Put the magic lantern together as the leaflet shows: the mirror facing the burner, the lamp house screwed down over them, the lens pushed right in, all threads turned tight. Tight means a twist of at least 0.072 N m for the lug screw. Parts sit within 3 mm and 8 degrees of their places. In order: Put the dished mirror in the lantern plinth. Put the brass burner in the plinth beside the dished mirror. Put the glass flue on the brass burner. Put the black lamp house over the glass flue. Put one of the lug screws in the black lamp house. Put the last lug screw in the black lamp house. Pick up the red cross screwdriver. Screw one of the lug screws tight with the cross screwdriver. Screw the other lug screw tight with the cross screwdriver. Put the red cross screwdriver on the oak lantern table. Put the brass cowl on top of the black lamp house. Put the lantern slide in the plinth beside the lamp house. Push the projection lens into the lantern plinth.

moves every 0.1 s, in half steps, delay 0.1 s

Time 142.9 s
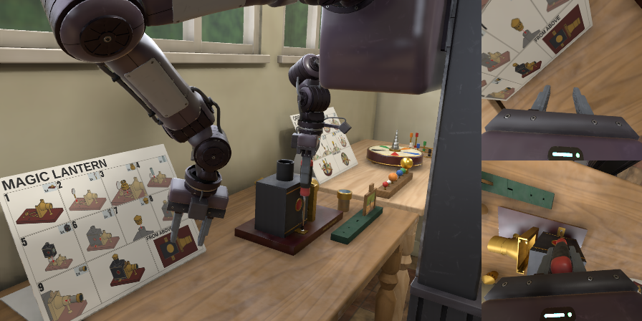C515 R545580506496600501473500404029e599490554 L475593437476595520596521519044e463488361

R502490496500458500500e495488503
R502496499500418500500e493484505
R502498499500400500500
R502498499500398500500
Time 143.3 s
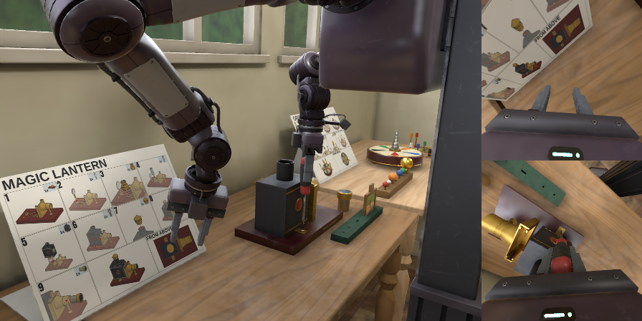C515 R545579506496600498515499401029e599488555 L475593437476595520596521519044e463488361

R500498500501398502500
R502500499501398502500
R502500499500398500500e485490503
R502500499500406500500
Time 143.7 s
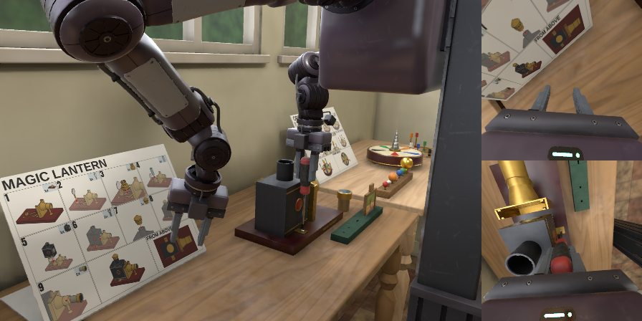C515 R545579506499600496586499449029e598486555 L475593437476595520596521519044e463488361

R502504499501442502500
R502510499501484502500
R502508499500522500500
R502504499500546500500
